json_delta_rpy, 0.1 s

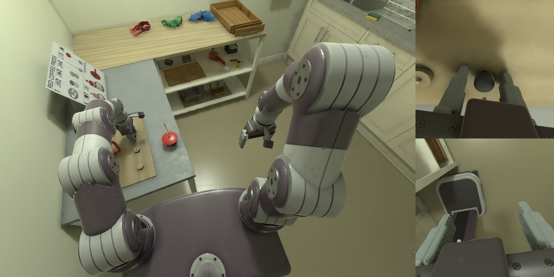R 309 -274 205, 0 0 -100, 0 -100 0, 94. L 579 270 27, 0 0 -100, 100 -2 0, 48. Base. Camera 10 -15 795, 51 -11 -85, -22 -98 0

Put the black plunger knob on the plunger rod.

{"left": {"position": {"x": 0.0, "y": 0.5, "z": 0.0}, "grip": 0.03}}
